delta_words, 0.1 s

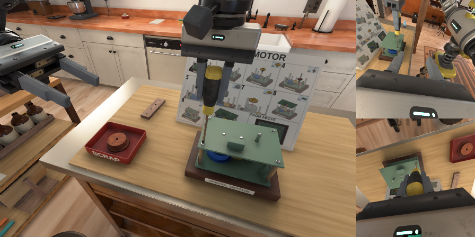R 63 175 275, -1 100 -4, -95 0 31, 29. L -171 147 248, 89 35 -30, -32 0 -95, 59. Base. Head 18 41. Camera 461, 0 66 76, 100 0 0

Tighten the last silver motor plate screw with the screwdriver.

R left 1 down 4 away 1 cw 31 close 10 L away 1 B500500500
